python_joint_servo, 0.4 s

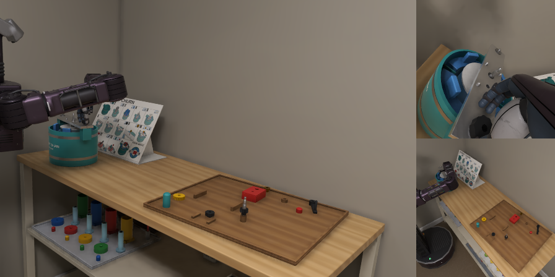R joints 105 14 -95 99 103 -50 1, 425 143 207, 0 0 -100, 12 99 0, 39, tips 8 11 104, 20 63 105, 5 63 105, -8 33 56, -18 33 50. Torso joints 626. Base. Camera -293 -1445 547, 65 72 -22, 75 -66 7
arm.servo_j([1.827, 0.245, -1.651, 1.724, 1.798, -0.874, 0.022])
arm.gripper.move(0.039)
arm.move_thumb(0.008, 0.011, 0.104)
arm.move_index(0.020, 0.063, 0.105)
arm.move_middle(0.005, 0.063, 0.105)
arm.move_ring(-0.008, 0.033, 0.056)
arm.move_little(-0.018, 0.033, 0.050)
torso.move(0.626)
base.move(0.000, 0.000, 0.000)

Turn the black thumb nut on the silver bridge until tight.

arm.servo_j([1.819, 0.306, -1.644, 1.777, 1.794, -0.881, 0.015])
arm.gripper.move(0.033)
arm.move_thumb(0.013, 0.016, 0.104)
arm.move_index(0.020, 0.062, 0.106)
arm.move_middle(0.005, 0.062, 0.105)
arm.move_little(-0.018, 0.033, 0.049)
